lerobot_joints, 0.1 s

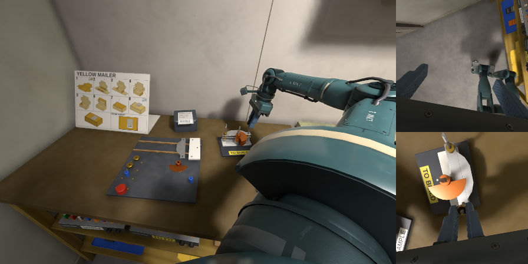R joints 76 102 -83 76 -74 80 -72, 299 -652 111, 15 15 -98, 71 -71 0, 14. L joints -14 126 26 89 125 -98 14, 402 420 359, 0 0 -100, 0 -100 0, 110. Torso joints 378. Base. Head -48 37. Camera 87 -65 500, 53 -59 -60, -74 -67 0
{"right_j1.pos": 75.8, "right_j2.pos": 101.9, "right_j3.pos": -83.2, "right_j4.pos": 76.5, "right_j5.pos": -74.0, "right_j6.pos": 80.0, "right_j7.pos": -72.1, "right_grip.pos": 13, "left_j1.pos": -13.6, "left_j2.pos": 125.9, "left_j3.pos": 25.9, "left_j4.pos": 88.6, "left_j5.pos": 124.9, "left_j6.pos": -98.4, "left_j7.pos": 13.8, "left_grip.pos": 100, "t1.pos": 377.7, "forward.pos": 0.0, "left.pos": 0.0, "turn_left.pos": 0.0, "pan.pos": -48.0, "tilt.pos": 36.9}

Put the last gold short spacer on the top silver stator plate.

{"right_j1.pos": 75.7, "right_j2.pos": 101.6, "right_j3.pos": -83.5, "right_j4.pos": 76.0, "right_j5.pos": -73.8, "right_j6.pos": 79.7, "right_j7.pos": -72.4, "right_grip.pos": 6, "left_j1.pos": -13.6, "left_j2.pos": 125.9, "left_j3.pos": 25.9, "left_j4.pos": 88.6, "left_j5.pos": 124.9, "left_j6.pos": -98.3, "left_j7.pos": 13.8, "left_grip.pos": 100, "t1.pos": 377.7, "forward.pos": 0.0, "left.pos": 0.1, "turn_left.pos": 0.0, "pan.pos": -48.0, "tilt.pos": 36.9}
